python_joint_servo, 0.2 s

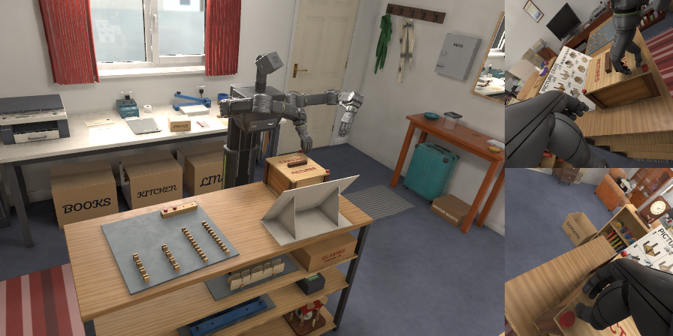R joints 114 -2 -105 111 77 -71 102, 375 130 195, -14 -3 -99, 96 25 -14, 17, tips 15 29 103, 18 59 105, 4 59 105, -10 59 102, -23 60 92. L joints 108 84 -89 108 118 -76 -34, 433 338 299, 0 0 -100, -52 85 0, 81, tips 13 10 103, 18 -89 104, 3 -90 105, -11 -90 102, -24 -88 86. Torso joints 774. Base. Camera 1796 -1124 1079, -73 48 -48, 50 86 9
right.servo_j([1.987, -0.028, -1.836, 1.930, 1.348, -1.238, 1.778])
right.gripper.move(0.017)
right.move_thumb(0.015, 0.029, 0.103)
right.move_index(0.018, 0.059, 0.105)
right.move_middle(0.004, 0.059, 0.105)
right.move_ring(-0.010, 0.059, 0.102)
right.move_little(-0.023, 0.060, 0.092)
left.servo_j([1.876, 1.474, -1.549, 1.877, 2.057, -1.327, -0.593])
left.gripper.move(0.081)
left.move_thumb(0.013, 0.010, 0.103)
left.move_index(0.018, -0.089, 0.104)
left.move_middle(0.003, -0.090, 0.105)
left.move_ring(-0.011, -0.090, 0.102)
left.move_little(-0.024, -0.088, 0.086)
torso.move(0.774)
base.move(0.000, 0.000, 0.000)

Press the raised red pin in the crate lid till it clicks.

right.servo_j([2.000, -0.026, -1.829, 1.928, 1.364, -1.238, 1.771])
right.gripper.move(0.026)
right.move_thumb(0.013, 0.021, 0.104)
right.move_index(0.018, 0.059, 0.106)
right.move_ring(-0.010, 0.058, 0.102)
left.servo_j([1.874, 1.471, -1.551, 1.871, 2.058, -1.325, -0.597])
